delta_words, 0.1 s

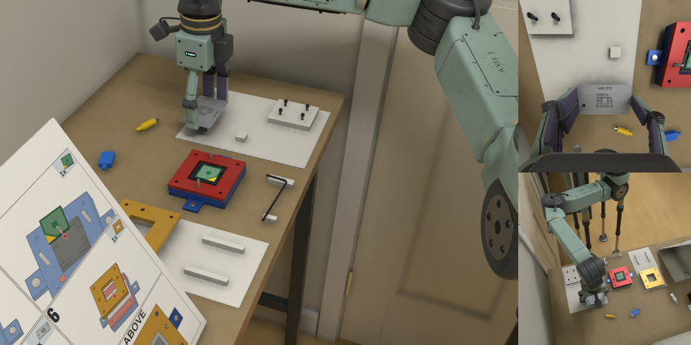R -78 556 830, 0 100 0, -34 0 -94, 83. Base. Camera 594, 2 64 76, 100 -3 0

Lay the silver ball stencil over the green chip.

R right 4 up 19 near 39 tipaway 0 close 4 B500500500
